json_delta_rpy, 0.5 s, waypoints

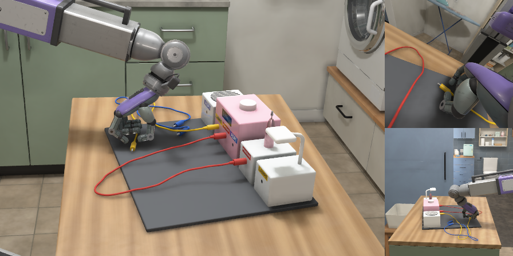R 546 -199 17, 6 -25 -97, -100 -4 -5, 6, tips 17 30 104, 18 66 105, 6 36 86, -8 31 78, -18 32 70. Base. Camera 541 -1441 675, 10 89 -44, 99 -9 4

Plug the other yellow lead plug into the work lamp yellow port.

{"arm": {"position": {"x": 1.2, "y": -1.0, "z": -12.4}, "rotation": {"roll": -1.4, "pitch": 0.9, "yaw": 0.7}, "grip": 0.05, "thumb": {"thumb_x": 0.0, "thumb_y": 1.0, "thumb_z": 0.0}, "index": {"index_x": 0.1, "index_y": -2.4, "index_z": -0.6}, "middle": {"middle_x": -0.1, "middle_y": 0.1, "middle_z": -0.1}, "ring": {"ring_x": 0.0, "ring_y": -0.1, "ring_z": -0.3}, "little": {"little_x": 0.3, "little_y": 0.1, "little_z": 0.1}}, "base": {"forward": 0.1, "left": -0.1, "turn_left": 0.0}}
